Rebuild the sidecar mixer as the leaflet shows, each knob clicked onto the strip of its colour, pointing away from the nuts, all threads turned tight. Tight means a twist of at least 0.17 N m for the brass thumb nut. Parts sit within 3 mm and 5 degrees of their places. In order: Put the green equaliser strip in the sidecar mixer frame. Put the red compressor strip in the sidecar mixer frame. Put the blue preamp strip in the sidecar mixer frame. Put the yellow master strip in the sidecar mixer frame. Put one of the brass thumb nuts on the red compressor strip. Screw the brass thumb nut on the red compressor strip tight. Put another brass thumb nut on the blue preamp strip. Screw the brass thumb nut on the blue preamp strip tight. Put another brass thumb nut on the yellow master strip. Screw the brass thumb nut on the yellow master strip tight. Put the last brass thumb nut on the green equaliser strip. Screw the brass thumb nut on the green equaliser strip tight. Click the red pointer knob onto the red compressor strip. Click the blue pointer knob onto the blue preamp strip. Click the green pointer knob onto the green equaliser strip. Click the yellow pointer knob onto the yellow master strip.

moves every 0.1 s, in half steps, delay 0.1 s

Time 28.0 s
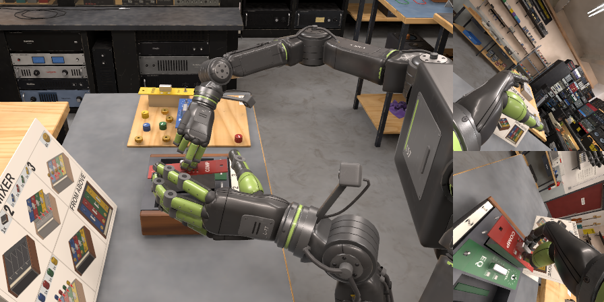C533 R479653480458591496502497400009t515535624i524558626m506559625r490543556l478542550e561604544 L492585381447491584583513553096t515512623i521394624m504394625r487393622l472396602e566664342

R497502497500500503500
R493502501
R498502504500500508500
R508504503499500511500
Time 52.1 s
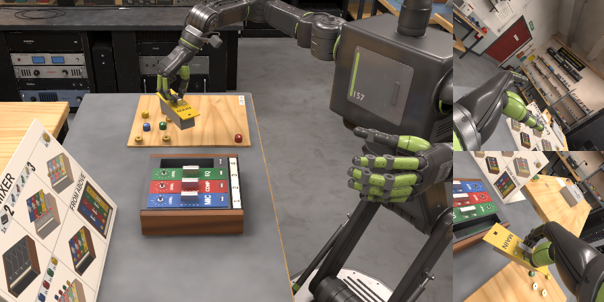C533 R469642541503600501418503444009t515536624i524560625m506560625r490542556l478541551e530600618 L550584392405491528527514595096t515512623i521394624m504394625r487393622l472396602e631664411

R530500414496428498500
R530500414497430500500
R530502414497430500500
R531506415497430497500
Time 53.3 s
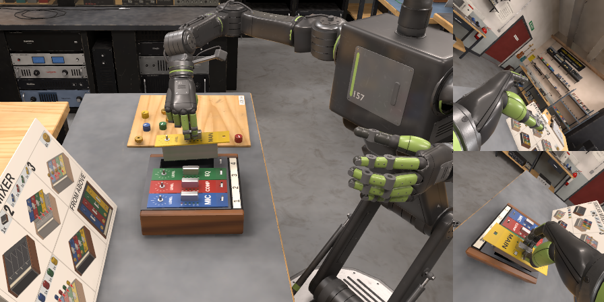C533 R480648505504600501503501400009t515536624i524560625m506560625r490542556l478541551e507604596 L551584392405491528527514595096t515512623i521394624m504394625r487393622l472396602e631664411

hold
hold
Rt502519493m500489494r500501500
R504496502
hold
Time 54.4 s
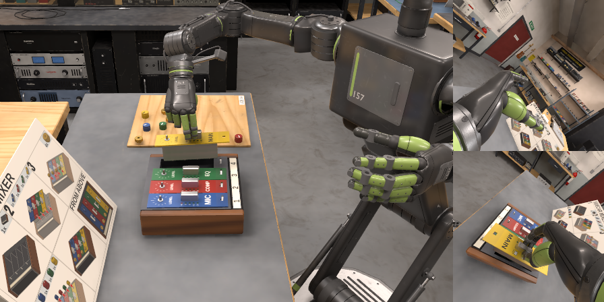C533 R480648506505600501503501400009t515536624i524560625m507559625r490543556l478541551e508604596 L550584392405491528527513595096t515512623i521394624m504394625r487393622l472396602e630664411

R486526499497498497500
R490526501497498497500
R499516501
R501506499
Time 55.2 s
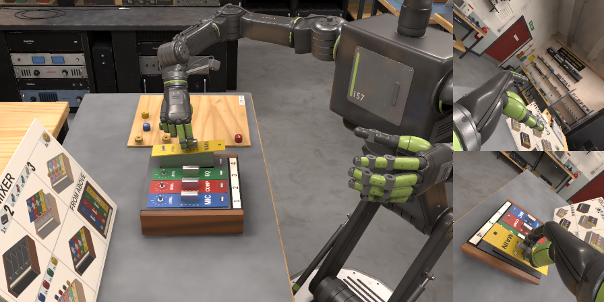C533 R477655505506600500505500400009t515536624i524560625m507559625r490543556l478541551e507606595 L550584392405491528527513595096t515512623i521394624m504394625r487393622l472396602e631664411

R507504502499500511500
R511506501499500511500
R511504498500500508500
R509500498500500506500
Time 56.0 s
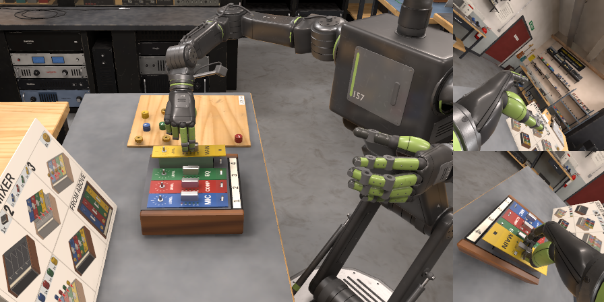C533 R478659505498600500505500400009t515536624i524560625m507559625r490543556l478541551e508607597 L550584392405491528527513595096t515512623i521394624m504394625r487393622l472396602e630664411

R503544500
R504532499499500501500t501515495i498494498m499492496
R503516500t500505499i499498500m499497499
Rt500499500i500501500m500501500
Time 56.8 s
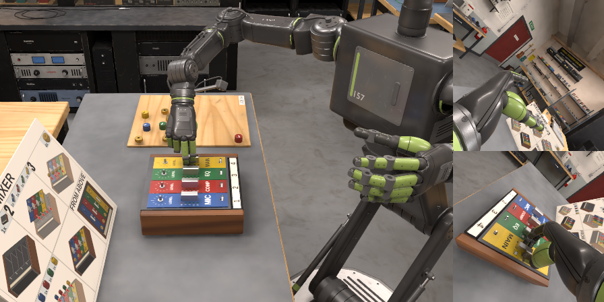C533 R478667505497600499505499400017t515531624i524564625m508564625r490543556l478541551e508609597 L550584391404491528527513595096t515512623i521394624m504394625r487393622l472396602e630664411

Rt500498500i499500500m499501500r500497503l500499504
Rr500497504l501498504
Rr500499506l501499505
Ri500501500l501500502
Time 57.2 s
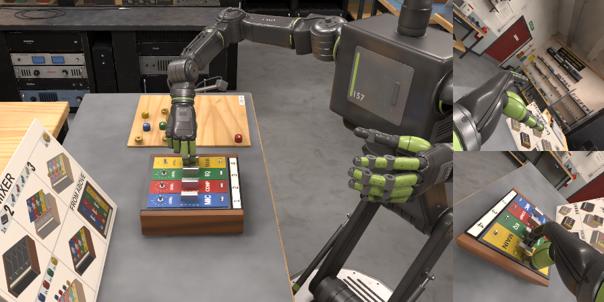C533 R478667505497600499505499400021t515529624i524565625m507565625r490540560l478540554e508609597 L550584392405491528527513595096t515512623i521394624m504394625r487393622l472396602e630664411

Rr500499503l500500502
Rr500500502l500500502
R503492500500500503500r500500502
R500468506498500507500
R496446514493498517500t500493500i500506500m499506500r500500501l501500501
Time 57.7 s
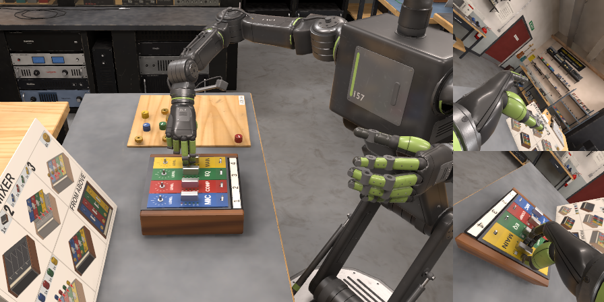C533 R478667505496600499505499400021t515529624i524565625m507565625r490540565l478539558e508609597 L550584392405491528527513595096t515512623i521394624m504394625r487393622l472396602e630664411

R490452533485492537500t500492500i500507500m499508500r500500501
R480468553481488557500
R472480571490486560500l500500501
R465486583500486551500
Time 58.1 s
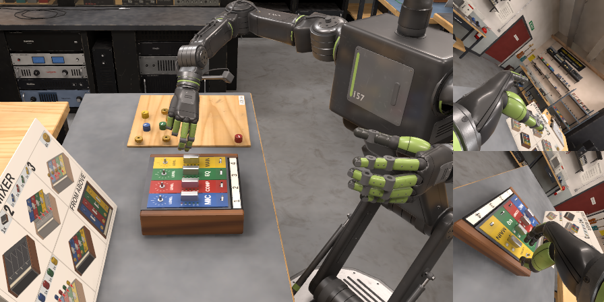C533 R474658512470595489511492401035t515522624i524572625m506572625r490540566l479539559e517605607 L550584391405491528527513595096t515512623i521394624m504394625r487393622l472396602e631664411

R457492593513486532500
R452498600523484514500
R458502603527484497500
R462506601526484484500
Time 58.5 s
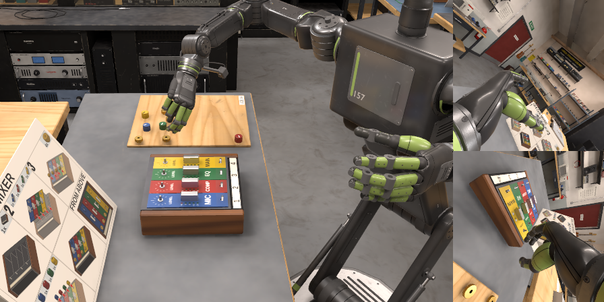C533 R464656532448585492523505403037t515521624i524572625m506573625r490540566l479539560e528600616 L551584392405491528527514595096t515512623i521394624m504394625r487393622l472396602e630664411

R469510588522484461500
R474516569514486441500
R480536550507488437500
R485556537503492444500e430528431
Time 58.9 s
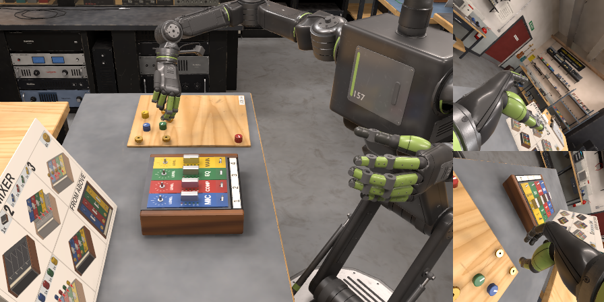C533 R457660554479598500538508408037t515521624i524572625m506573625r490540566l479539560e518604608 L551584392405491528527514595096t515512623i521394624m504394625r487393622l472396602e630664411

R493566519500496465500
R500560506
R507540502
R506512500
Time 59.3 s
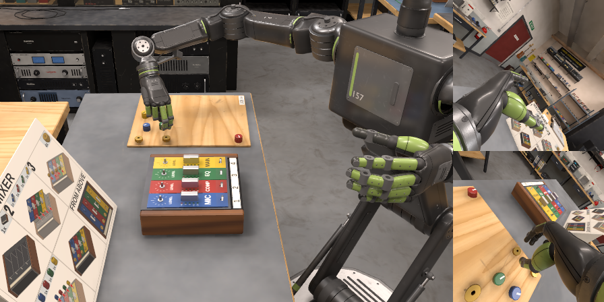C533 R456673557500600499542499409037t515521624i524572625m506573625r490540566l479539560e511608601 L550584392404491528527513595096t515512623i521394624m504394625r487393622l472396602e631664411

hold
hold
hold
hold
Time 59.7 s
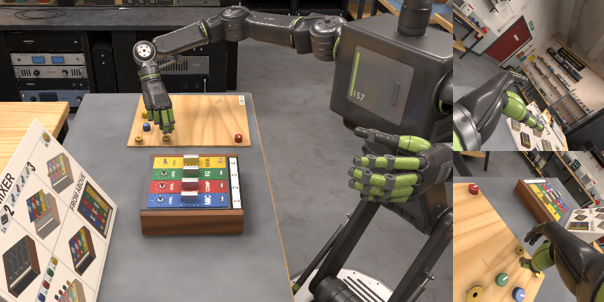C533 R457675558500600500542500409037t515521624i524572625m506573625r490540566l479539560e511609601 L550584392405491528527513595096t515512623i521394624m504394625r487393622l472396602e631664411

R501496499
hold
hold
hold
R507516496
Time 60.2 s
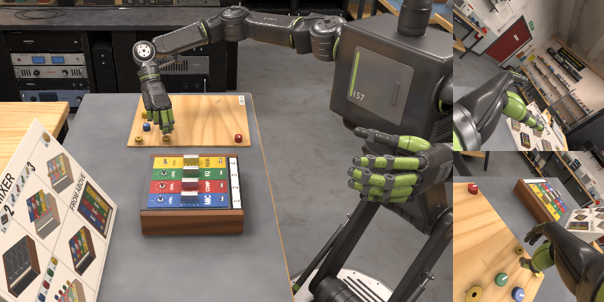C533 R456674557500600500542500409037t515521624i524572625m506573625r490540566l479539560e511609601 L550584392405491528527514595096t515512623i521394624m504394625r487393622l472396602e631664411

R512532492t500506500i500496500m500495500
R510536493
R506532497i500496500m500495500
R501518499t500505500i500496500m500495500
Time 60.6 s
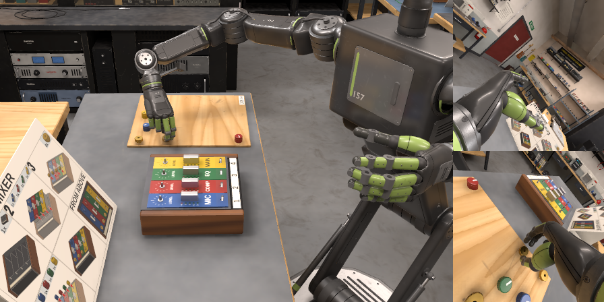C533 R458682556500600500542500409027t515526624i524569625m506568625r490540566l479539560e511611600 L550584392405491528527513595096t515512623i521394624m504394625r487393622l472396602e631664411

R501504499t500504500i500496500m500495500
Rt500504500i500496500m500495500
Rt500504500i500496500m500495500
Rt500499500i500496500m501500500
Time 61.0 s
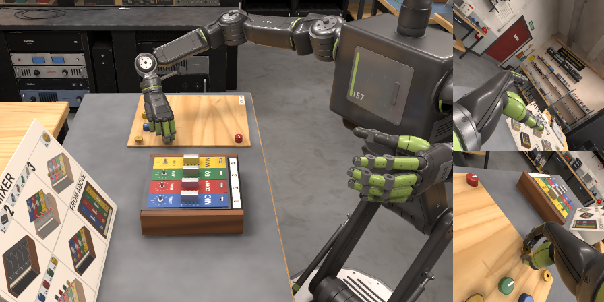C533 R458683556500600500542500409020t515529625i524564625m506564626r490540566l479539560e511611599 L550584392405491528527513595096t515512623i521394624m504394625r487393622l472396602e631664411

Rt500502499i499500500m500499499
Rt500508498i499498499m500497498r500500499l500500499
Rt501514497i499497499m500494498r500500497l500500497
R503492500t501511497i500496499l501500497
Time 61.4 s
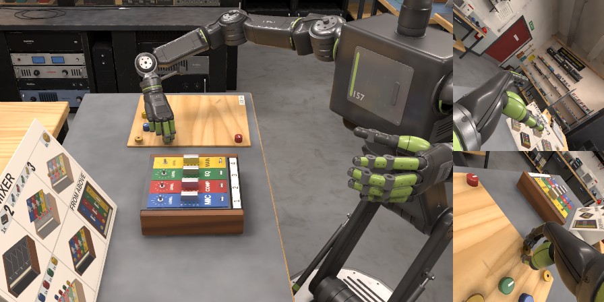C533 R458683556500600500542500409019t515530624i523564625m506564625r490540566l478539559e511611600 L550584392405491528527514595096t515512623i521394624m504394625r487393622l472396602e631664411

R503464500r500500497
R503432497501498501500i500495499r500500497l501501498
R506410486502494511500l501500498
R511402471502490526500r500500497l500500498
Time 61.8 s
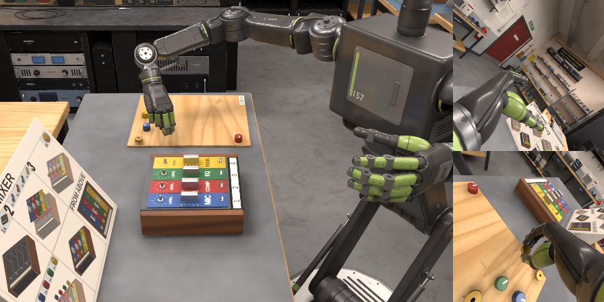C533 R457674556498600501543501410018t515531624i524564625m507564625r490540562l479540556e512609601 L550584392405491528527514595096t515512623i521394624m504394625r487393622l472396602e631664411

R520422450501482543500r500500497l500500498
R526448428501472555500t501511497i499495498m499493497l500500498
R531466412501466558500t501512497i499494498r500501497l500501498
R536476403500462551500t501514496m499492497l500501498
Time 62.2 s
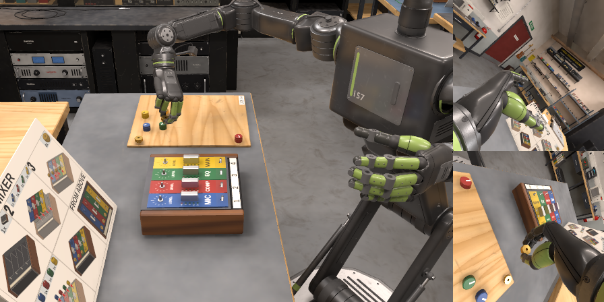C533 R460659543464593499554520418017t515531624i524563625m506563625r490540559l479540553e518604608 L551584392405491528527514595096t515512623i521394624m504394625r487393622l472396602e631664411

R541484399501458531500
R546490396502458511500t501512497i499495499m500494498r500501499l500501499e455506457
R551494398506458503500t501510497m500495498e448504442
R556494401507458502500t501511497m500494498r500502499
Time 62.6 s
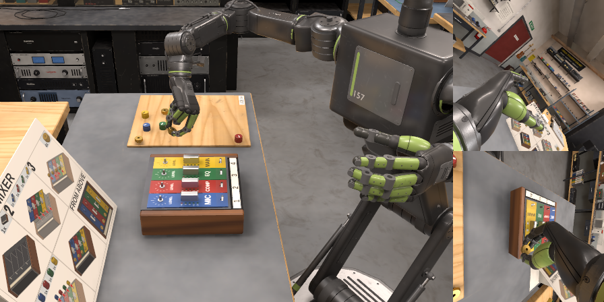C533 R468655520449585486571533438017t515531624i524563625m506563625r490541557l478541551e514604604 L550584392404491528527513595096t515512623i521394624m504394625r487393622l472396602e630664411

R564498407506458500500t501509497i499496498m500495498
R567498410506458500500
R570500413514460485500
R568500414523462469500e447504378
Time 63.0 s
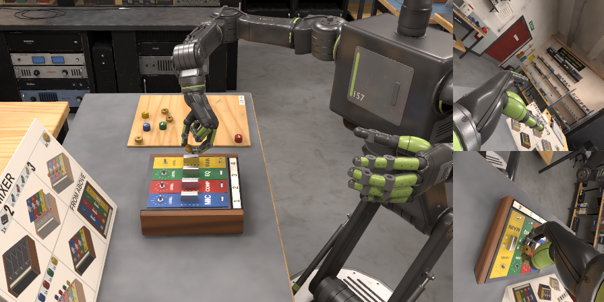C533 R482656499456586475587535466017t515531624i524564625m506563625r490543556l478542551e503606590 L550584392405491528527514595096t515512623i521394624m504394625r487393622l472396602e630664411

R564504421532464458500
R557508429538468455500t501509498
R548514446533476462500t501511497i499495499m500494498
R537516464526482472500t501512497i499494499
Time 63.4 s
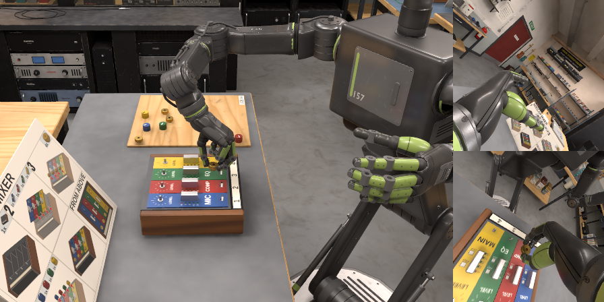C533 R496658483490599491599510496018t515531624i524563625m506563625r490543556l478542551e494608560 L550585391404491528527513595096t515512623i521394624m504394625r487393622l472396602e630664411

R521510484514492485500t501513497m500493498
R507502499504498496500
R501498504t500509498i499495499m500495498
hold
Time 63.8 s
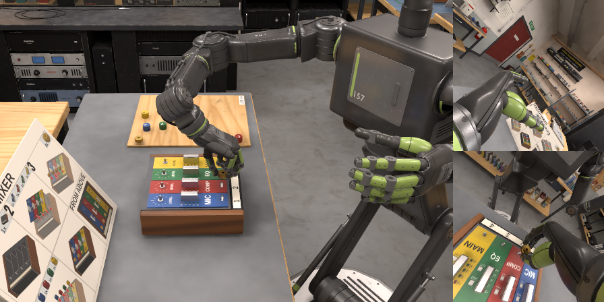C533 R501660480500600500600500502017t516531624i524563625m506563626r490543556l478542551e493610547 L551584391405491528527513595096t515512623i521394624m504394625r487393622l472396602e631664411

hold
hold
hold
hold
R501498504
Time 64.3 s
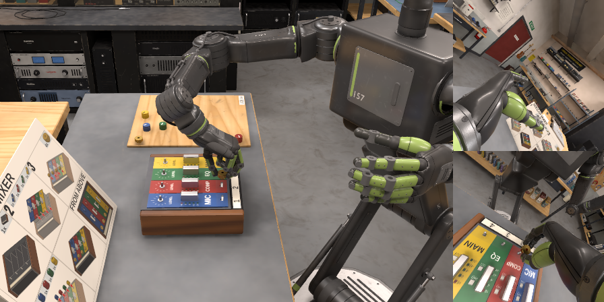C533 R501660479500600500600500502017t515531624i524563625m506563625r490543556l478542551e493610547 L551584391405491528527513595096t515512623i521394624m504394625r487393622l472396602e631664411

R500500506
hold
hold
hold
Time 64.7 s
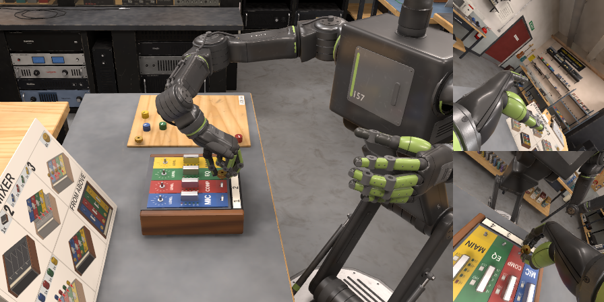C533 R500661480500600500600500502017t515531624i524563625m506563625r490543556l478542551e493611547 L551584391405491528527513595096t515512623i521394624m504394625r487393622l472396602e631664411

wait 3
R501510499
R502522496
R501524499
R501516501
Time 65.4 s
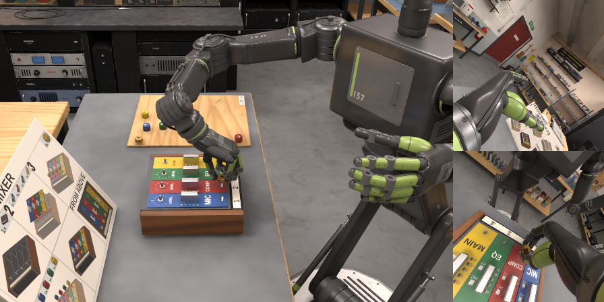C533 R500665479500600500600500502017t515531624i524563625m506563625r490543556l478542551e494613547 L551584391405491528527513595096t515512623i521394624m504394625r487393622l472396602e631664411

hold
hold
R501498501
hold
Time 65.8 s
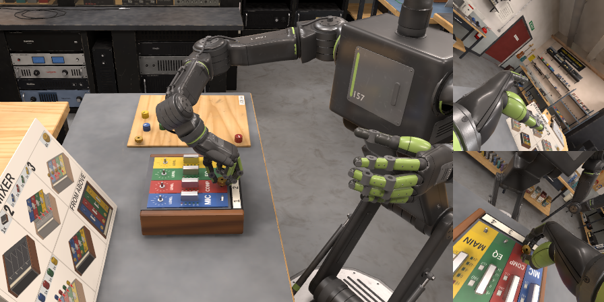C533 R500666479500600500600500502017t515531624i524563625m506563625r490543556l478542551e494613547 L551584391405491528527513595096t515512623i521394624m504394625r487393622l472396602e631664411

hold
R501502501
R501506501500508500500
R503506500500546500500e499500538
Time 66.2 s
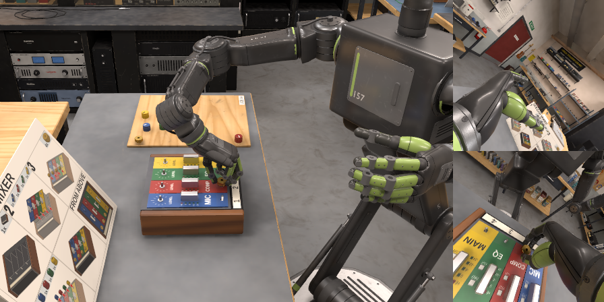C533 R500666479500600500600500501017t515531625i524563625m506563625r490543556l478542551e494613547 L551584391405491528527513595096t515512623i521394624m504394625r487393622l472396602e631664411

R503502500500588500500t501511497i499495498
R503502503500606500500t501513496i499494498m500495498
R503502503500610500500t501515496e512492597
R503502500500604500500
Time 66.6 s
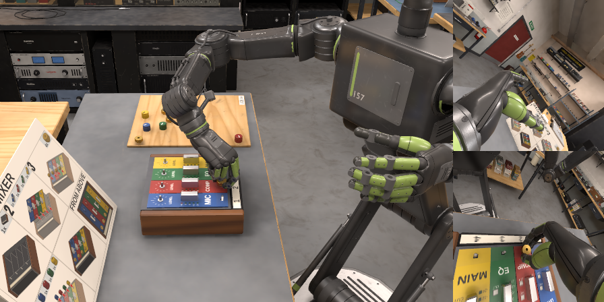C533 R500667479499600501581501441017t515531624i524563625m506562625r490543556l478542551e494613561 L551584392405491528527514595096t515512623i521394624m504394625r487393622l472396602e631664411

R503502500497596500500t502514496m500494498
R503502500499590501500
R503502500500582500500
R503502500499578499500
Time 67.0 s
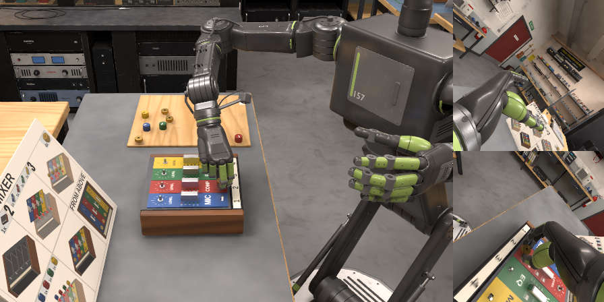C533 R500666480499600501523501403017t514531624i524563625m506562625r490543556l478542551e498610576 L551584392405491528527513595096t515512623i521394624m504394625r487393622l472396602e630664411

R504502502500576500500
R504502502500576500500
R503504500500578500500
R501504501500586500500
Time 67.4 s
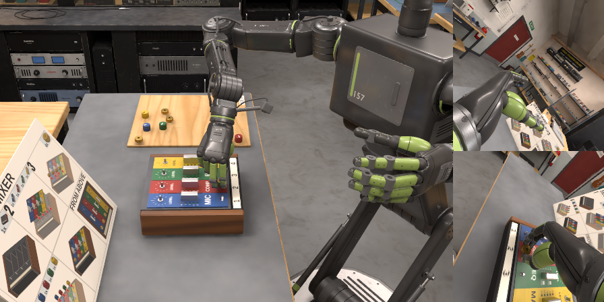C533 R500666480500600500467501406017t514531624i524563625m506562625r490543556l478542551e499610579 L550584391405491528527513595096t515512623i521394624m504394625r487393622l472396602e630664411

R501502501501596501500
R501502501501604501500
R500504500501608501500e484530399
R500504500501610501500
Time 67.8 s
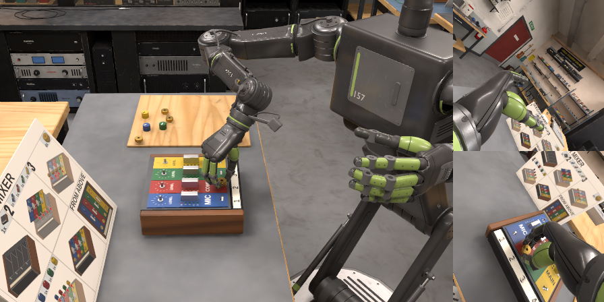C533 R500666480501600500413501451017t514531624i524563625m506562625r490543556l478542551e496616568 L551584391404491528527513595096t515512623i521394624m504394625r487393622l472396602e630664411

R501502501503612500500t504514496e493502385
R500502503503612500500e494462389
R500502503504610502500m500495498e498436397
R500500503503594503500t501507498i499498499m500498499e504440418
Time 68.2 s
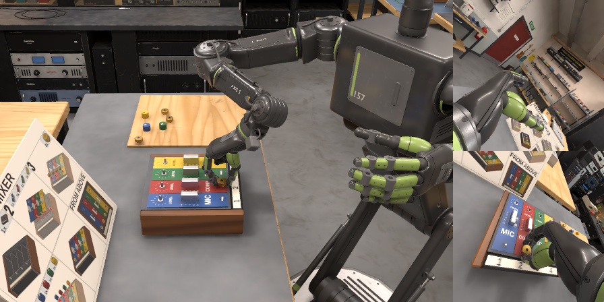C533 R501667479501600499405501531017t515530624i524562625m506562625r490543556l478542551e494615545 L551584391404491528527513595096t515512623i521394624m504394625r487393622l472396602e630664411

R497498503501566501500t499500500i500501500m500501500e505456449
R497498503500538500500t499498500i500502500m500502500
R498498504500516500500t500496500i500504500m500504500
Rt501494500i500507500m500507500r500499502l500499502
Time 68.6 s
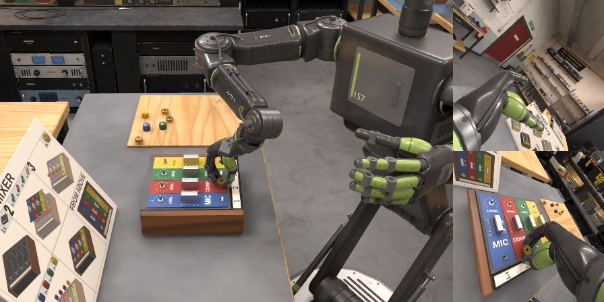C533 R500666479500600499426500568021t513528625i524564625m506564625r490543556l478542551e495606533 L551585391405491528527513595096t515512623i521394624m504394625r487393622l472396602e630664411

Rt502494499i500505500r500499504l501497503
Rt502497500r500497505l501498505
Rr500499506l500499503e500490497
R503496500500486500500t500501500l500500502e500480497
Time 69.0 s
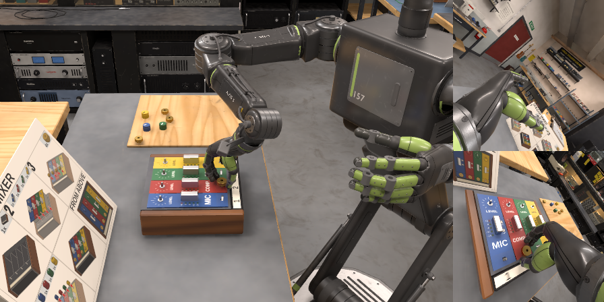C533 R500667479500600500427500568033t515522624i524570625m506571625r490540561l479539555e495606533 L551584391405491528527513595096t515512623i521394624m504394625r487393622l472396602e630664411

R503494500500468500500t500501500r500501503l500500502
R501496501500440500500r500500502e494476527
R501498501500412500500l500500502
R501500504499400499500r500499502e491470573
